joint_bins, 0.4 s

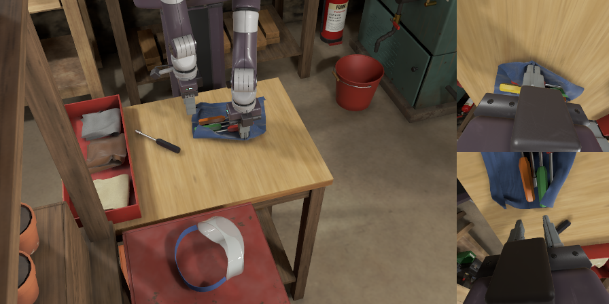R joints -11 54 9 100 1 17 -80, 450 -110 894, -1 0 -100, 100 0 -1, 41. L joints -17 88 -7 57 1 48 17, 550 37 834, -9 2 -100, 0 -100 -2, 2. Torso joints 812. Base. Camera 1555 -219 1874, -66 14 -74, 23 97 -3

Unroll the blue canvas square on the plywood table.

128 128 128 128 128 128 128 111 128 139 125 113 128 138 128 8 128 128 128 128
